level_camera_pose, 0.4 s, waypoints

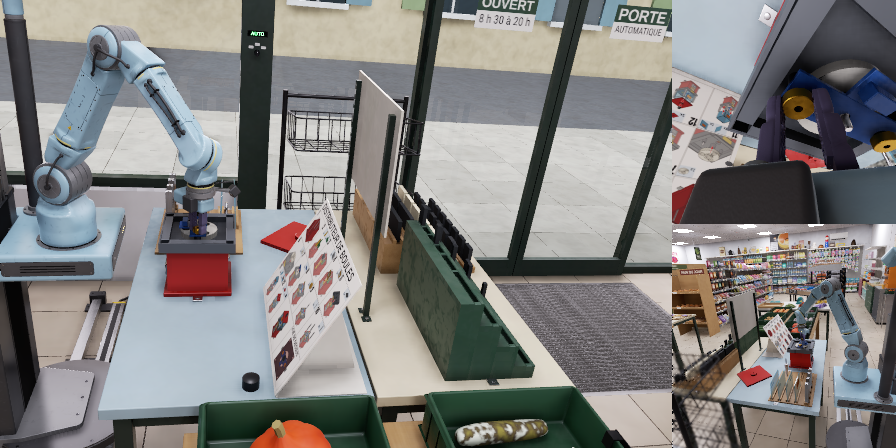R -275 642 1303, 0 100 -1, -79 1 61, 22. Base. Camera 1625, 4 42 91, 100 -9 0
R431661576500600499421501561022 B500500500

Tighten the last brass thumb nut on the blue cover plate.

R430661575500600500490500600000
